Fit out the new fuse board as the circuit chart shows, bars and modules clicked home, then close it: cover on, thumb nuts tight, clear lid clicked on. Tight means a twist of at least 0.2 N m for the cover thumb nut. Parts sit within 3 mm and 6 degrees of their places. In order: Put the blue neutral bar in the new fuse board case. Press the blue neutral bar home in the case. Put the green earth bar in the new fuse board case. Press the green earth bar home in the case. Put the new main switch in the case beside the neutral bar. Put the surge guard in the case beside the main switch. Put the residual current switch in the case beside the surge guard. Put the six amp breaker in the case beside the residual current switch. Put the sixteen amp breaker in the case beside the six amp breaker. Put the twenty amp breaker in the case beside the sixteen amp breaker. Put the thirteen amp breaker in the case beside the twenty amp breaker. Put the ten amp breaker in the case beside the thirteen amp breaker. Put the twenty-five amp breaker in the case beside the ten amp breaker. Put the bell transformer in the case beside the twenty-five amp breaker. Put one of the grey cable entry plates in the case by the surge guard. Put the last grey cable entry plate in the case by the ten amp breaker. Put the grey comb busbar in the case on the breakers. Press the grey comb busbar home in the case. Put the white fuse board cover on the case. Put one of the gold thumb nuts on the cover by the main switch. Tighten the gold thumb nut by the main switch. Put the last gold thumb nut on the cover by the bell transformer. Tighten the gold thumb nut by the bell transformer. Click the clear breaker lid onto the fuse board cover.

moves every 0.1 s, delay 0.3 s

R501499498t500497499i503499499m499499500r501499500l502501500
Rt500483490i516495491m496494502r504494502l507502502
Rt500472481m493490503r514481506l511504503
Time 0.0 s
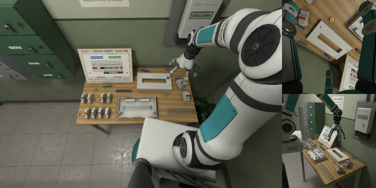C563 R563656362500600500403500523158t500410647i585472647m553573647r447573647l415472647e554532281

Ri514496491m493490502r514481505l512504502
Rt500487489i507498495m494492502r514481504l510503502
Rt500496496m495493500r514481501l508503500
Rm495493500r514481500l508503500
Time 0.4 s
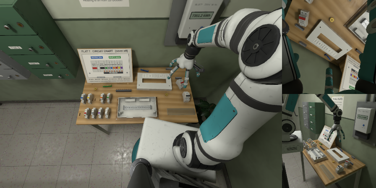C563 R563656362500600500403500523158t500389634i598468640m548566649r455562650l422475649e554532281

Rm496494499r514481498l507502499
Rm496494499r513482496l507502499
Rm496494499r513482495l507502499
Rm495494499r513483493l507502499
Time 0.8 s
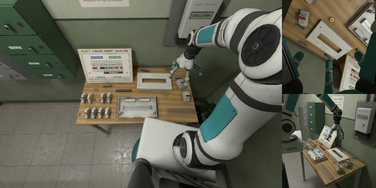C563 R563656362500600500403500523142t500382627i603467636m541557649r472539652l434479649e554532281

Rm495494498r512483492l507502498
Rr512484490
Rr511485489
Rr510486488
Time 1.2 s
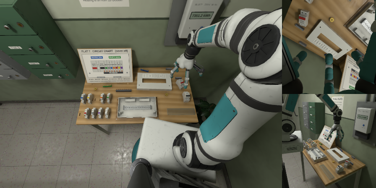C563 R563656362500600500403500523118t500382627i603467636m536550648r487518646l442481648e554532281

Rr510486486
R502498497r509487485
Rr508489484
Rr507490484
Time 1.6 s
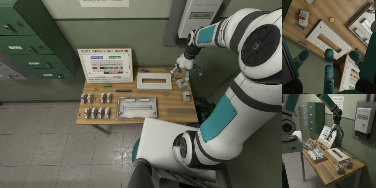C563 R563656362500600500403500523101t500382627i603467636m533546647r500500633l446482647e554532281

Rr506491483
Rr504494485
Rr502497488 B500500502
Rr501499491 B500503512
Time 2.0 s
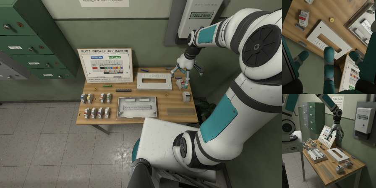C563 R563656361500600500403500523112t500382627i603467636m533546647r510487615l446482647e554532280

Rr500500492 B500509529
Rr500501493 B500513545
Rr500501494 B500516555
B500517558
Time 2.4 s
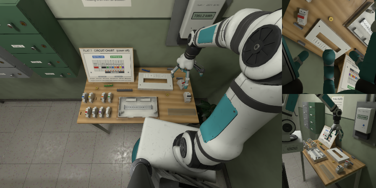C563 R563656361500600500403500523115t500382627i603467636m533546647r513482600l446482647e554532280

B500515553
B499511540
B499506522
hold
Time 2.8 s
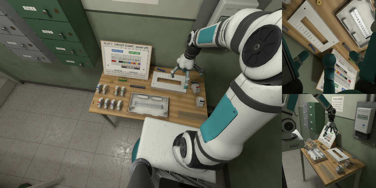C563 R563656361500600500403500523114t500382627i603467636m533546647r513483593l446482647e556532280

hold
hold
hold
hold
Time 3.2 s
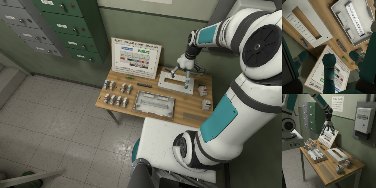C563 R564656361500600500403500523114t500382627i603467636m533546647r513483593l446482647e555532280

hold
hold
hold
R501501498
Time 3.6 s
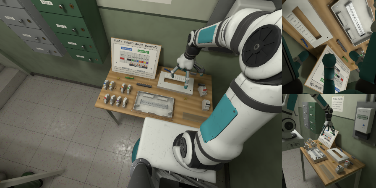C563 R563656361500600500403500523114t500382627i603467636m533546647r513483593l446482647e554532280

R501505498e500506500
R501510499e500512500
R501515499e500517499
R501520499e500520500
R501524498e500522502
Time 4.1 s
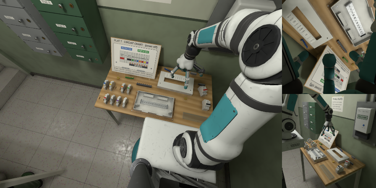C563 R563656361500600500403500523114t500382627i603467636m533546647r513483593l446482647e554531281

R501525498e500522503
R501522499e500521501
R501519499e500521500
R500519498e500520499
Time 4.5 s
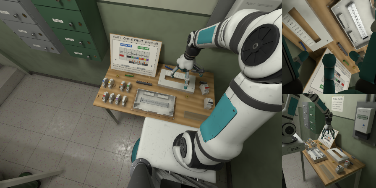C563 R563657361500600500403500523114t500382627i603467636m533546647r513483593l446482647e554531281

R500520498e500520500
R501518498e500520500
R501518499e500520500
R501518499e500520499
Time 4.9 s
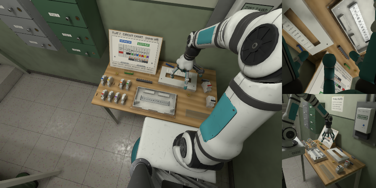C563 R563658361500600500403500523114t500382627i603467636m533546647r513483593l446482647e554531282

R501519498e500520499
R501519498e500520499
R501520499e500521500
R501520499e500521500
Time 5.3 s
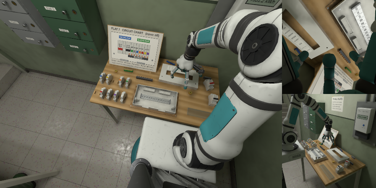C563 R563657362500600500403500523114t500382627i603467636m533546647r513483593l446482647e554531282

R501519498e500520500
R500518498e500519500
R500518499e500519500
R501517499e500519499
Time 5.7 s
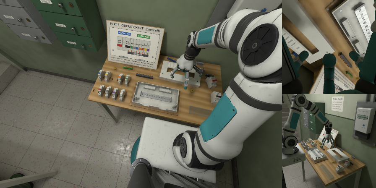C563 R563658361500600500403500523114t500382627i603467636m533546647r513483593l446482647e554531281

R501513499e500519496
R501507499e500513496
hold
hold
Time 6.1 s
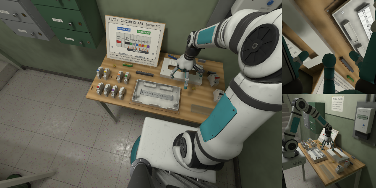C563 R563657361500600500403500523114t500382627i603467636m533546647r513483593l446482647e554531281

hold
hold
hold
R501502505500504500500
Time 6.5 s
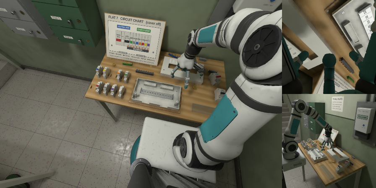C563 R563656362500600500403500523114t500382627i603467636m533546647r513483593l446482647e554532280

R501505513500508500500
R501507520500511500500
R501508524501514500500
R501510527501517500500
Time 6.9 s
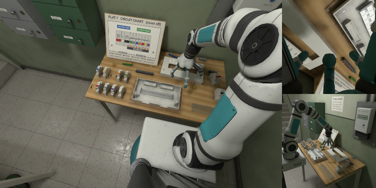C563 R563656364500600500404500527114t500382627i603467636m533546647r513483593l446482647e554532282

R502511529501518501500
R502511530501518501500
R502510530501518500500
R501510531501517500500
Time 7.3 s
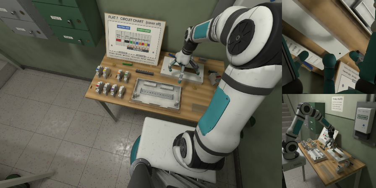C563 R563661375500600500412500548114t500382627i603467636m533546647r513483593l446482647e555537292

R501510531501517500500
R502511530501518500500
R502511530502518500500
R501510530502518500500
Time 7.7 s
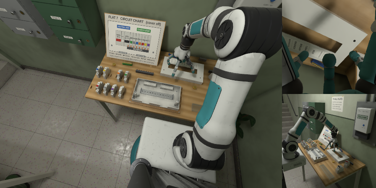C563 R564666389500600500429500570114t500382627i603467636m533546647r513483593l446482647e556545303

R501510530501517500500
R501511530501517500500
R501511531501518500500
R501510531501518500500
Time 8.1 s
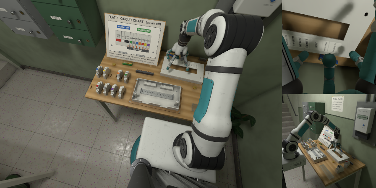C563 R564671403500600501451499587114t500382627i603467636m533546647r513483593l446482647e556554314

R502510529501517500500
R502508525501514500500
R501506519501511500500
R500504513501508500500
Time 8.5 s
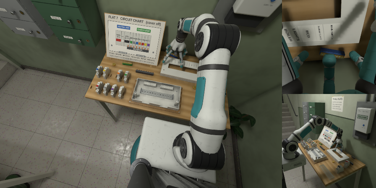C563 R565676417501600501476499597114t500382627i603467636m533546647r513483593l446482647e557566323

R501502508501505500500
R501501503501503500500
hold
hold
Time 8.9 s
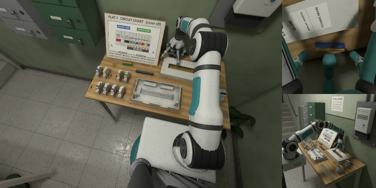C563 R565679425501600501492499600114t500382627i603467636m533546647r513483593l446482647e557576329

hold
R501503500
R501508501
R501512501
R501513501
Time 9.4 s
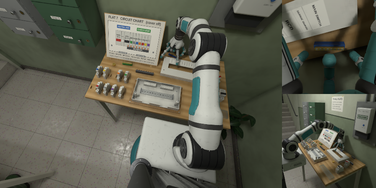C563 R565679426501600502493498600114t500382627i603467636m533546647r513483593l446482647e557577330

R501511499
R501507499
R501502499
hold
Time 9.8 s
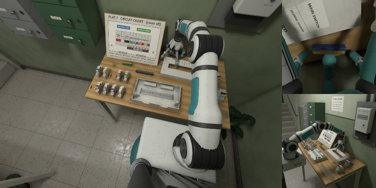C563 R565684426501600502493498600114t500382627i603467636m533546647r513483593l446482647e557581331

hold
Rm493490500l511504500
hold
hold
Rl505502500
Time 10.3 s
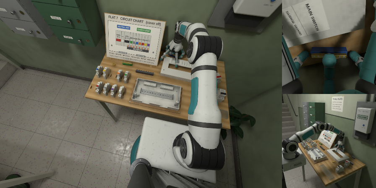C563 R565686426501600502493498600114t500382627i603467636m533546647r513483593l446482647e557582332

Rm495494499l508503499
Rm493492499l511504499
Rm491490498l514505498
Rm488488497l516507497
Rm486487496l517509495
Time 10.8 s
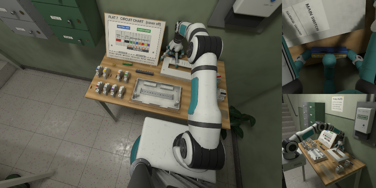C563 R565686426501600502493498600109t500382627i603467636m529539647r513483593l454485647e557582332

Rm484486495l517511495
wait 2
R500488498
R500476498
R501464499
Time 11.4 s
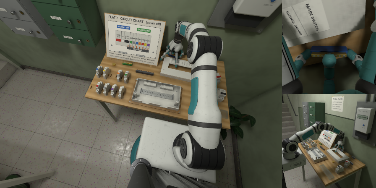C563 R565686426501600502493498600108t500382627i603467636m529538647r513483593l456484647e557582332

R501458499
R501451499
R500449498
R499448497
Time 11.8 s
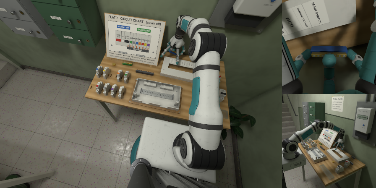C563 R565675426501600502493498600108t500382627i603467636m529538647r513483593l456484647e557577330

R497450494
R489463481500498500500
R480479468500496500500
R474494460500495500500
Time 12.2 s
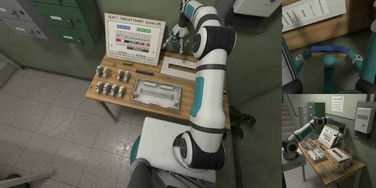C563 R565653426501600502493498600108t500382627i603467636m529538647r513483593l456484647e557569325

R472504458500495500500
R473509458499495500500
R473509458499494500500
R473509457500494500500
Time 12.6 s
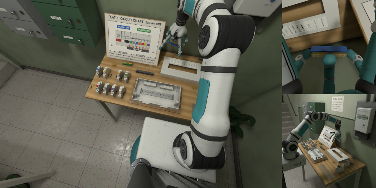C563 R555646412501600503487497599108t500382627i603467636m529538647r513483593l456484647e553554315

R472509457500495500500
R472509457499495501500
R472509458499495501500
R473509458499495500500
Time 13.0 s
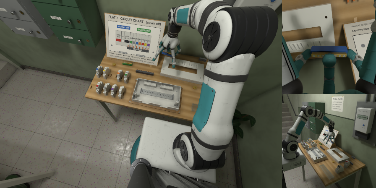C563 R543651394502600503479497598108t500382627i603467636m529538647r513483593l456484647e548544302

R473509457500495500500
R472509457500495501500
R473510458499495501500
R475516461499494500500
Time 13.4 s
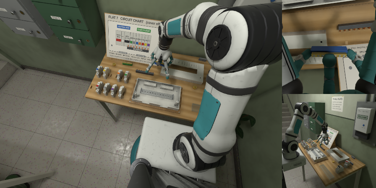C563 R530656376502600503471498596108t500382627i603467636m529538647r513483593l456484647e544537292

R477522465500495500500
R485526477500497501500
R494526489500498501500
R499522496
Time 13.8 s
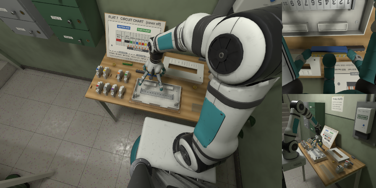C563 R518662359501600503464498593108t500382627i603467636m529538647r513483593l456484647e541534283

R501514498
R501506499
Rm496498499l502504499
Ri497501502m494497498l503506498
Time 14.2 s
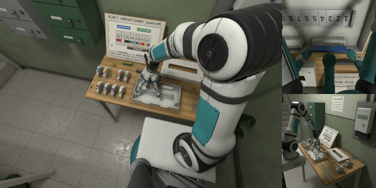C563 R515673355501600503461498592108t500382627i604466636m529538647r513483593l456484647e538535286

Ri496501503m492496497l505507497
R501502498500500498500i495501503m490493496l508508496
R501504499497500499500i495502503m488491496l512508496
R502505501493499500500m487489496l516507496
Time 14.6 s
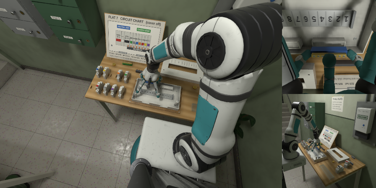C563 R515673355499600502461498592109t500382627i604466635m529539647r513483593l454485647e538536288

R502506502492499500500
R502505502492500501500i501499500m499497501l506500501
R501505501494500501500m498494501l508500501
R501504500497500500500m496492501l511502501
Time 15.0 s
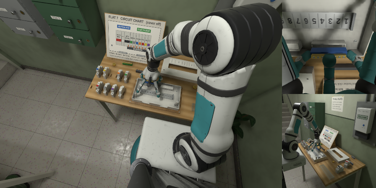C563 R515675355497600493461505592108t500382627i603467636m527539646r513483593l453486646e538538291

R501502499m493490500l513504500
R501501500502500500500m489490498l514507498
R501502500504500499500m486490496l513510496
R501503498507500498500
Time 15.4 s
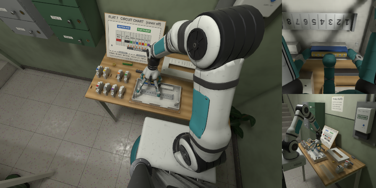C563 R515677355496599485460512591109t500382627i604466636m530537648r513483593l456483648e537541297

R500504496509500498500
R500505496509500498500m493501498l500506497
R501499499499500500500i499501500m491501497l500509497
R501498500496500501500m488500496l500511496
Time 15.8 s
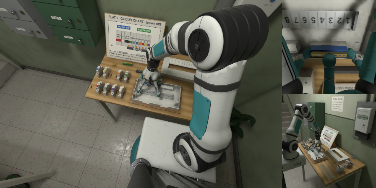C563 R515678356498600493461505592108t500382627i604466636m530536647r513483593l457483648e537540295

Ri500500499m487496496l505511496
Ri501500499m488491497l510510497
Rm491487498l515507498
hold
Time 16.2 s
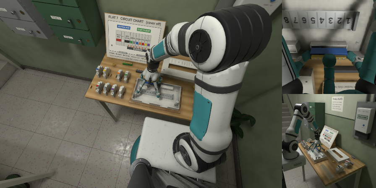C563 R515678355498600494461504592109t500382627i602467637m526541646r513483593l452487645e537539294

R501498500501500500500
R501498498502499499500
R501498497504499499500
R500499496507499499500
